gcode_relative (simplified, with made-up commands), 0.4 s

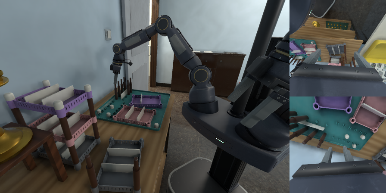R 426 -610 948, 19 -7 -98, 35 94 0, 36. L 337 156 1104, 29 -29 -91, 71 70 0, 110. Base. Camera 683 299 1273, -43 -79 -43, -88 48 0

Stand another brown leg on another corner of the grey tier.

T1 G91 G1 X-14.8 Y-70.0 Z-16.1 A-0.2 B-0.2 C-0.7 S35.6
T2 G91 G1 X0.0 Y-0.6 Z0.1
